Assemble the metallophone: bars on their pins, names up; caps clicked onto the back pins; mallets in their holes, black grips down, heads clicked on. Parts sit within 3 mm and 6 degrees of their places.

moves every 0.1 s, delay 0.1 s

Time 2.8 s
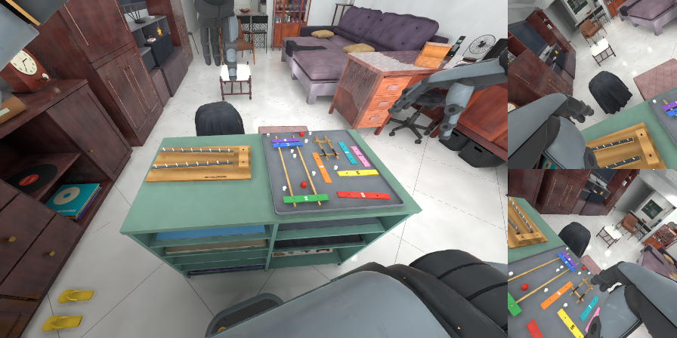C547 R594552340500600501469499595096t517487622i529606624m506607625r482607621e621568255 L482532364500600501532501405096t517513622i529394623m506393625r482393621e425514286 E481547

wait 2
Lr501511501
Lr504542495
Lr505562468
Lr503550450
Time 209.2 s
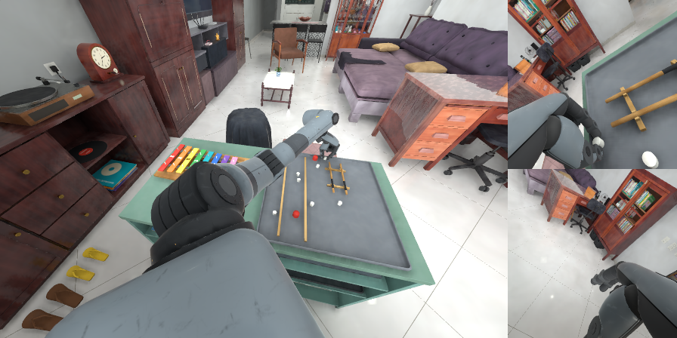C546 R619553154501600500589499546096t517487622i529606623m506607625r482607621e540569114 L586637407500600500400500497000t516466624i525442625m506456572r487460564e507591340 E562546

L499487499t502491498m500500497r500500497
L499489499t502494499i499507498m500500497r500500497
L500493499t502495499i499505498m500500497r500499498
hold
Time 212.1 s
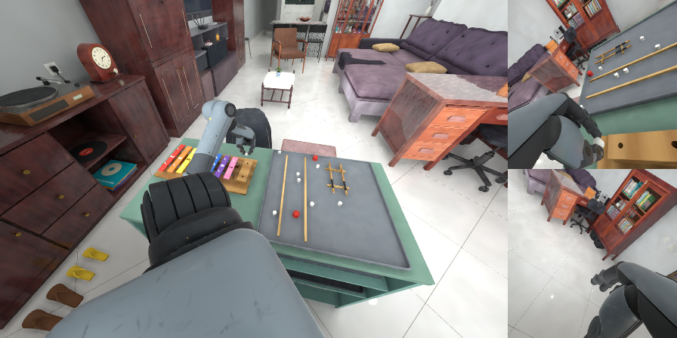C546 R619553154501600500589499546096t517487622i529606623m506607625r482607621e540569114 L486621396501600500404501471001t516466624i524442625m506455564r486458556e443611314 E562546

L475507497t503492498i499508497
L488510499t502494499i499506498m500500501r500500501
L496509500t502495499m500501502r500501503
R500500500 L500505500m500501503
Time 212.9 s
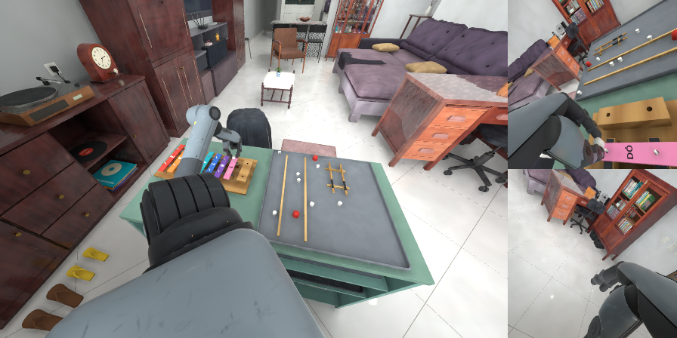C546 R619553154501600500589499546096t517487622i529606623m506607625r482607621e540569114 L477624395500600500405500469001t517467624i524442625m506456568r487459560e440612311 E562546

L497508501
L498508501
L499506500
L500506500
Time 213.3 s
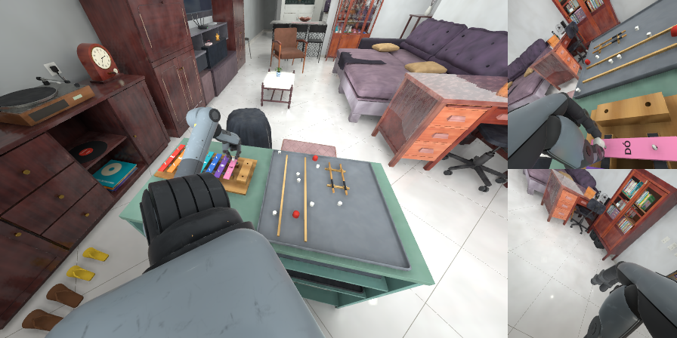C546 R619553154501600500589499546096t517487622i529606623m506607625r482607621e540569114 L476627395500600500405500469001t517467624i524442625m506456568r487459560e440612310 E562546

L500506500
L500504500
hold
hold
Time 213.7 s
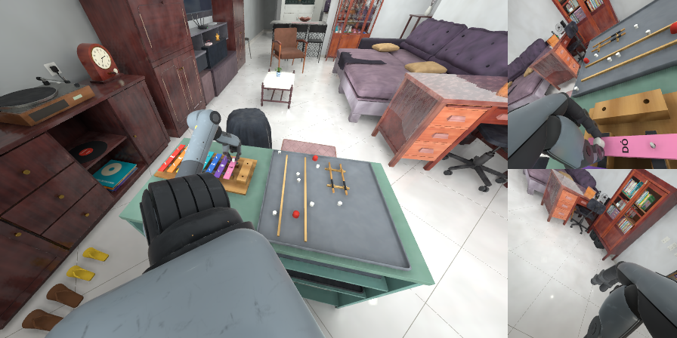C546 R619553154501600500589499546096t517487622i529606623m506607625r482607621e540569114 L476629395500600500405500469001t517467624i524442625m506456568r487459560e441613309 E562546

hold
Lt501497499i500503499
L500499500t499500500i500501500
Lt500501500i500499500
Lt500502500i500498500
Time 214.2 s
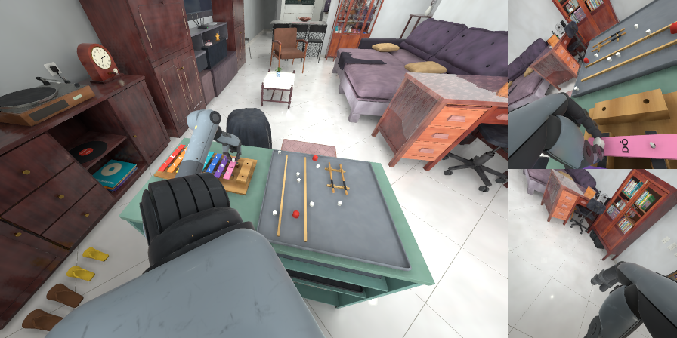C546 R619553154501600500589499546096t517487622i529606623m506607625r482607621e540569114 L476629395500600500405500469002t517467624i525441626m506456568r487459560e441613309 E562546

Li500498500
Lt500503500i500497500
Lt500504500i500495500m500500503r500500502
Lt500503499i500497499m500500505r500501504
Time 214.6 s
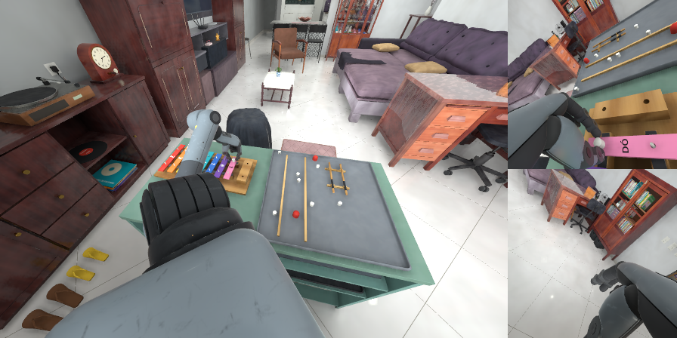C546 R619553154501600500589499546096t517487622i529606623m506607625r482607621e540569114 L476629395500600500405500469006t517470624i525439626m506456568r487459560e441613309 E562546

Lt500501499m500500505r500501505
hold
Lm500500502r500500502
L500501500
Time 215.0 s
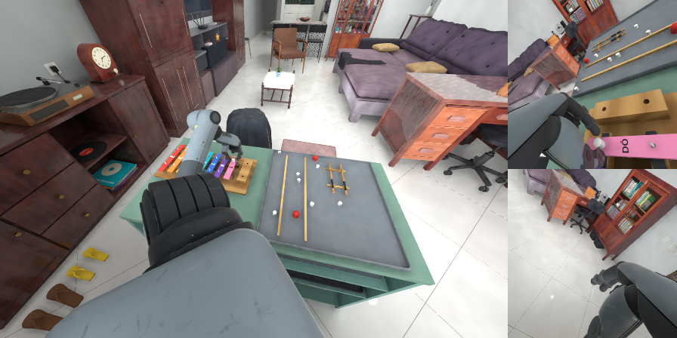C546 R619553154501600500589499546096t517487622i529606623m506607625r482607621e540569114 L476629395500600500405500469009t517472623i525436625m506457574r487460566e441613309 E562546

L500497500t500499500r500500501
L500491500
L501483500
L502477500
L509476505500501500500
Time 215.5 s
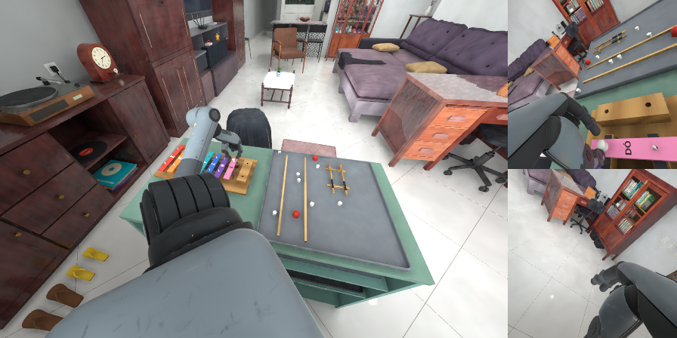C546 R619553154501600500589499546096t517487622i529606623m506607625r482607621e540569114 L476625395500600500405500469009t517471623i525436625m506457574r487460567e440612310 E562546

L522478511500503500500
L534486517499505500500
L543498521500507500500
L548506523500507500500
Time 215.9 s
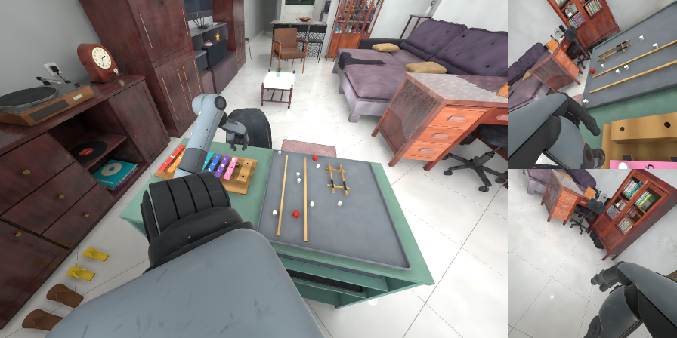C546 R619553154501600500589499546096t517487622i529606623m506607625r482607621e541569114 L485616399500600500404500473008t517471623i525436625m506457574r487460567e443608320 E562546

L549510523500507500500
L548512523501507499500
L548512523501507499500e532492524
L547512523501507500500
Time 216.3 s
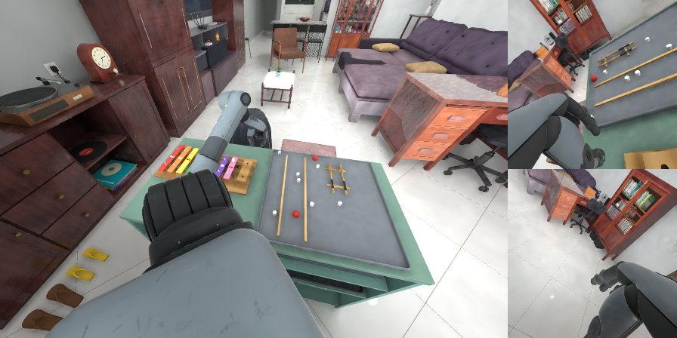C546 R619553154501600500589499546096t517487622i529606623m506607625r482607621e540569114 L508621410500600499401500485008t517471623i525436625m506457574r487460567e457603334 E562546

L546512522501506500500
L539513519501505500500
L530515514501504499500
L520515509501503499500
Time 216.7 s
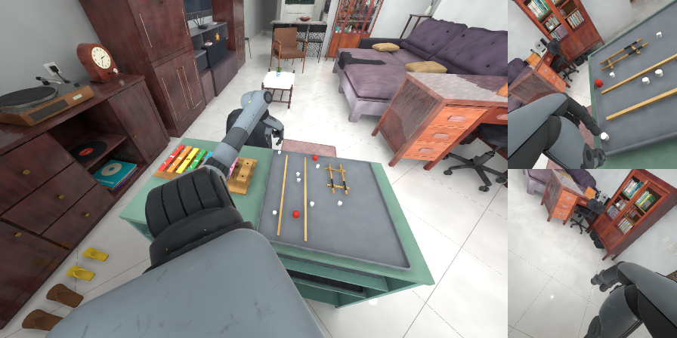C546 R619553154501600500589499546096t517487622i529606623m506607625r482607621e540569114 L526626419499600499400499494008t517471623i525436625m506457574r487460567e470597343 E562546

L510514504
L503510501
L501505500
L500501500
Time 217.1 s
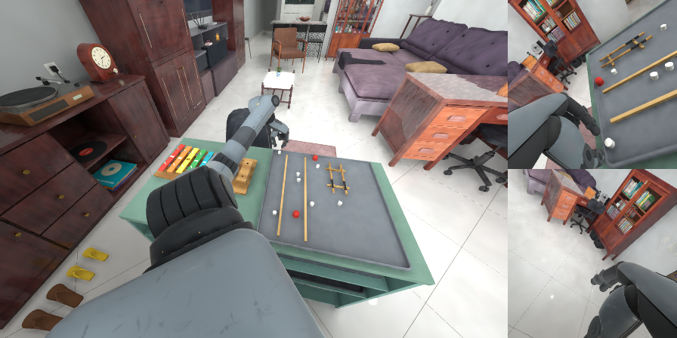C546 R619553154501600500589499546096t517487622i529606623m506607625r482607621e540569114 L530631421500600500400500496008t517471623i525436625m506457574r487460567e473597343 E562546

hold
hold
L502505497
L504510495
L504514495500501500500
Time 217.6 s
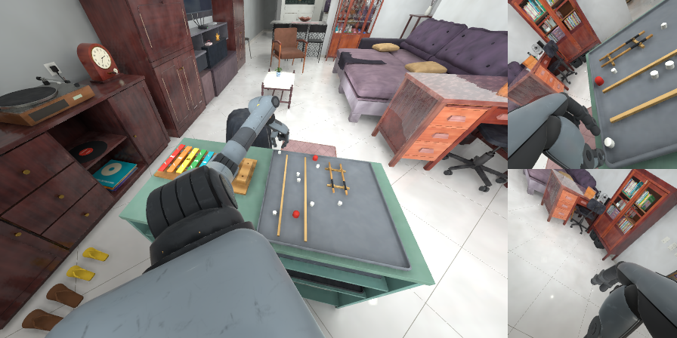C546 R619553154501600500589499546096t517487622i529606623m506607625r482607621e541569114 L531632420500600500400500496008t517471623i525436625m506457574r487460567e473598342 E562546

L503514497
L501512499
L500509500
L499507501
